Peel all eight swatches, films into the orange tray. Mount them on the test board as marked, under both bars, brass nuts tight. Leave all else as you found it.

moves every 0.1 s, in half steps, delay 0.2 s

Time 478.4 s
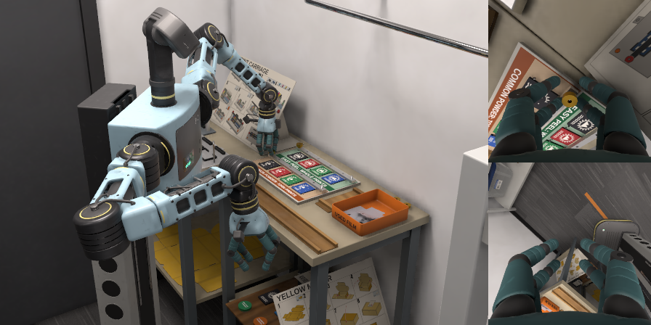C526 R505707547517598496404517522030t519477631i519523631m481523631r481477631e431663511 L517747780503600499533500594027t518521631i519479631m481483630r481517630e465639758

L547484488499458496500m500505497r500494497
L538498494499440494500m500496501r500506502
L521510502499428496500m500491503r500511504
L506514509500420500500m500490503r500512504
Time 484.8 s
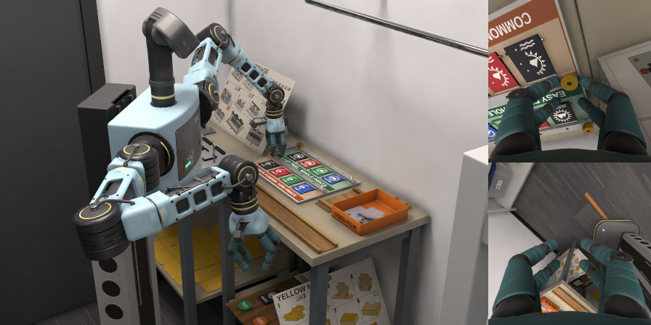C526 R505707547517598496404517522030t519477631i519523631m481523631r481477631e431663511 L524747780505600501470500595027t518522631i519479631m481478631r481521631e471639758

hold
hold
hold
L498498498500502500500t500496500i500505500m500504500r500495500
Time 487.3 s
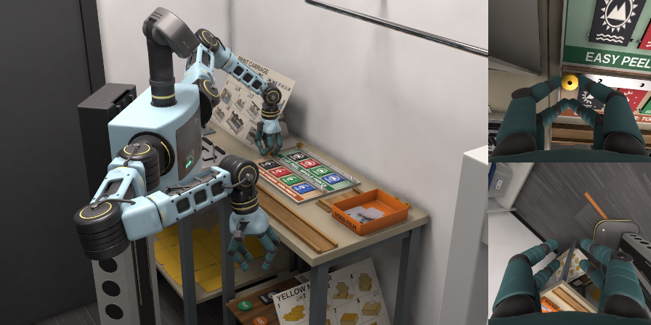C526 R505707547517598496404517522030t519477631i519523631m481523631r481477631e431663511 L516747777493600497542501409018t519517630i519483631m481493627r481505627e462645760

L497498513499602496500
L497498507499556496500
hold
hold
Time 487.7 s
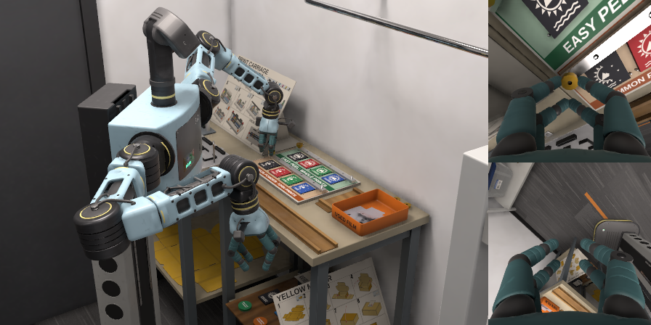C526 R505707547517598496404517522030t519477631i519523631m481523631r481477631e431663511 L516747780492600502476500403018t519517630i519483631m481493627r481505627e462646760

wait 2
Lt500492497i500513495m500506497r500494497
L496498499500496500500t500499500i500499500m500499500r500499500
L495496497500476502500t500502500i500498500m500498500r500502500
L494496493501452504500t500504500i500497500m500497500r500504500e504504501
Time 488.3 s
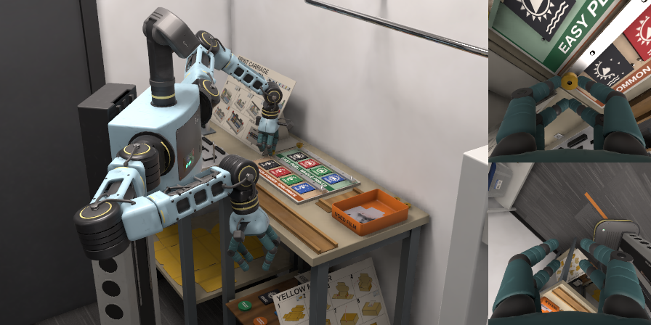C526 R505707547517598496404517522030t519477631i519523631m481523631r481477631e431663511 L516747780492600502468500405020t519517630i519482631m481493627r481505627e462646760

L497498486501416504500e504504501
L498500482502388500500m500498500
L502500479503370493500t499500500m500493502r500509502
L504500479504362489500m500491503r500510503
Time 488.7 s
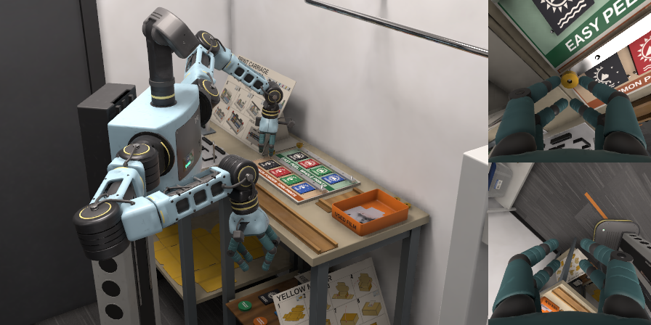C526 R505707547517598496404517522030t519477631i519523631m481523631r481477631e431663511 L515746779490600500498500400026t519521630i519479631m481490627r481508627e462646760

L508500480508360488500t500500501m500491503r500510503
L510500481510360488500r500507502e499482494
L515500485509360492500m500496501
L518500490505360497500
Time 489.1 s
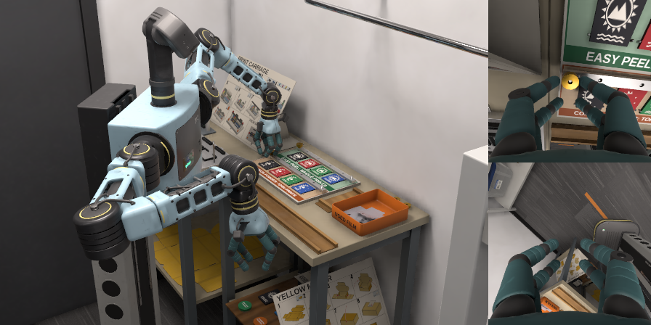C526 R505707547517598496404517522030t519477631i519523631m481523631r481477631e431663511 L517747776497600498569501427026t519521631i519479631m481482630r481518630e462643760

L519500494502360500500r500502501
L520500500500358500500
L519498502500358498500
L520498506500360498500e518502500
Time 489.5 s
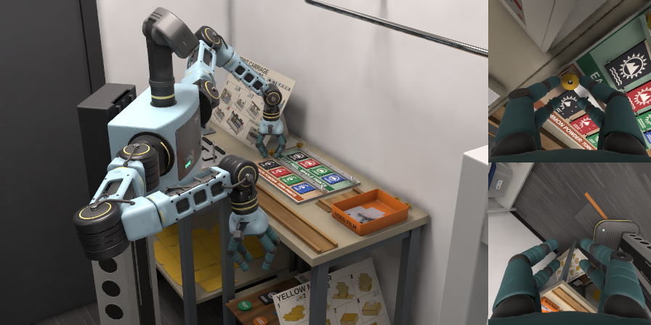C526 R505707547517598496404517522030t519477631i519523631m481523631r481477631e431663511 L520747774500600500600500499026t519521631i519479631m481479631r481521631e464642759

L515498511497360496500
L513498516495360495500
L508498519494360491500
L506496519496360489500
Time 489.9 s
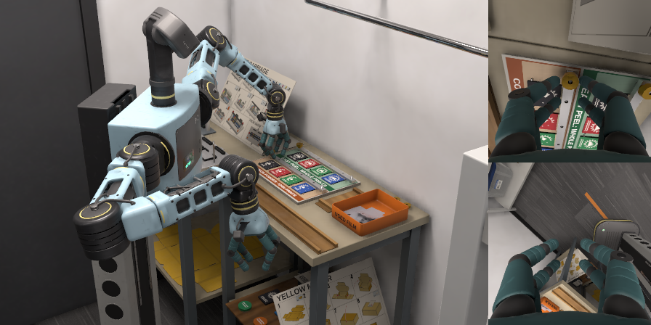C526 R505707547517598496404517522030t519477631i519523631m481523631r481477631e431663511 L523747776501600499563500578026t519521631i519479631m481479631r481522631e468641759

L501496522498360492500
L498496521500366500500e517490494
L497498515498404502500e516496497
L499500506498446502500e510500498
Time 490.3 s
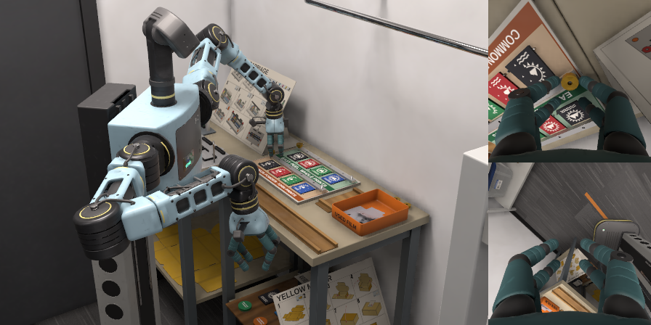C526 R505707547517598496404517522030t519477631i519523631m481523631r481477631e431663511 L524747779506600500497500600026t519521631i519479631m481479631r481522631e469639758

hold
hold
hold
hold
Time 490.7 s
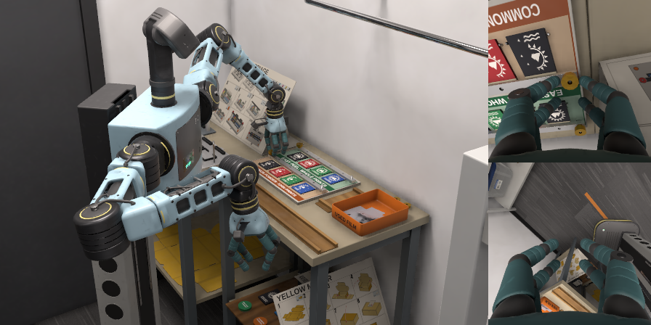C526 R505707547517598496404517522030t519477631i519523631m481523631r481477631e431663511 L524747780505600501465500594026t519521631i519479631m481479631r481522631e471639757

L498498498500502500500t500494500i500505500m500504500r500495500
hold
Lt500497500i500505500m500504500r500494500
L498498498502510500500t500500499i500500499m500504500r500495500
L498498492501550496500t500495498i500506498m500503499r500496498
L499498484501594496500t500488496i500515495m500511496r500488495
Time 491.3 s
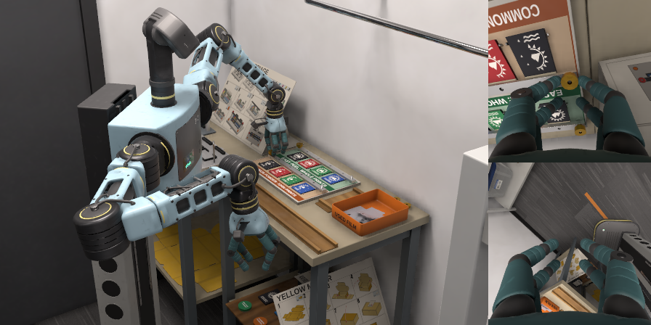C526 R505707547517598496404517522030t519477631i519523631m481523631r481477631e431663511 L524747780504600501466500594022t519519632i519481632m481482631r481517631e471639757

L495498478500628500500t500483493i500524490m500519491r500481490
L495500477502642508500t499482493i500525489m500519491r500481491
L489500478504648509500i500525489
L485500479506648509500e485510505
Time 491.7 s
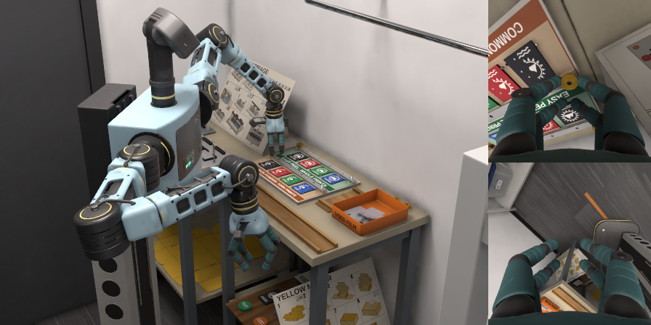C526 R505707547517598496404517522030t519477631i519523631m481523631r481477631e431663511 L524747778506600499517500599018t519517631i519483631m481493627r481505626e469640758

L482498481505648505500
L478498484502648502500
L474498491500648500500
L472498496500648500500
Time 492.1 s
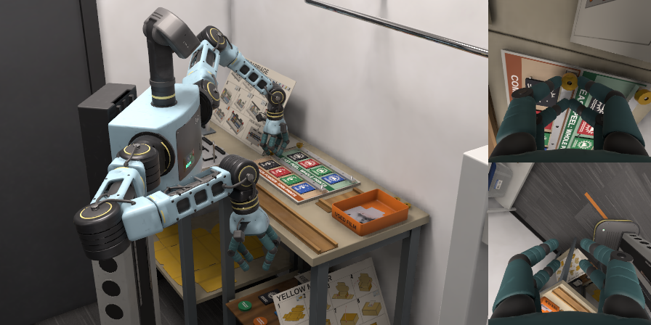C526 R505707547517598496404517522030t519477631i519523631m481523631r481477631e431663511 L523747775500600500585500553018t518517631i519483631m481493627r481505627e466642759

L473498499500648500500
L475496505498648502500
L476496511493648506500e483518506
L479496515489648508500e487522507
